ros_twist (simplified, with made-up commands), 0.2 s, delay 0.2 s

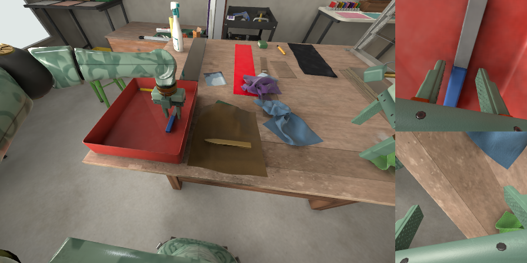R 467 -371 158, -1 0 -100, 94 -34 -1, 110. L 596 167 27, 1 0 -100, -1 -100 0, 42. Base. Head 8 52. Camera 213 10 428, 61 9 -79, 14 -99 0

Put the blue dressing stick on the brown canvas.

right_twist: {linear: {x: 0.000, y: 0.000, z: 0.000}, angular: {x: 0.00, y: 0.00, z: 0.00}}
right_gripper: {position: 0.110}
left_twist: {linear: {x: 0.000, y: -0.003, z: -0.001}, angular: {x: 0.00, y: 0.00, z: 0.00}}
left_gripper: {position: 0.039}
cmd_vel: {linear: {x: 0.000, y: 0.000}, angular: {z: 0.00}}
head: {pan: 0.00, tilt: 0.00}
